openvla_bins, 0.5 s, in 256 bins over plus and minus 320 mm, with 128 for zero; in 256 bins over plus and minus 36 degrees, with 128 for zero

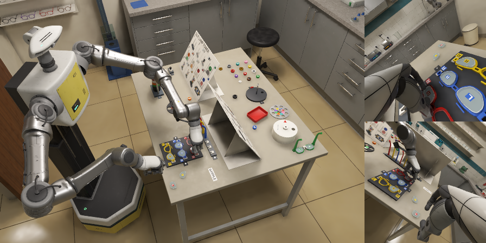R -131 241 1342, 7 67 74, 95 -27 16, 14, tips 16 29 122, 18 72 123, 7 47 80, -11 44 72. L 70 156 1577, 6 68 73, -20 -71 68, 10, tips 17 -32 121, 19 -69 122, 6 -47 79, -11 -44 70. Base. Camera 1298, -7 -67 -74

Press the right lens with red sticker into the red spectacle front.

128 128 128 128 128 128 35 128 128 128 128 128 128 128 128 128 128 128 128 128 129 129 128 128 128 0 128 128 128 128 128 128 128 128 126 128 128 126 128 128 128
